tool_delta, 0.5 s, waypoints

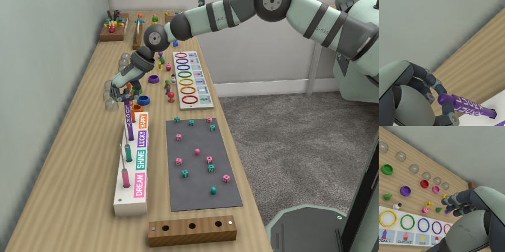R 83 270 1217, 0 100 0, -89 0 46, 81, tips 13 -10 103, 18 89 104, 3 90 105, -11 90 102. L -181 432 792, 0 100 0, 96 0 30, 4, tips 14 -27 90, 16 -49 92, 5 -37 60, -9 -35 53. Base. Camera 600, -1 54 84, 100 1 0

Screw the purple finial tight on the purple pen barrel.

R500500500500500500500 L500500501500500500496t496493498i503507498m500500499r500500500 B500500500
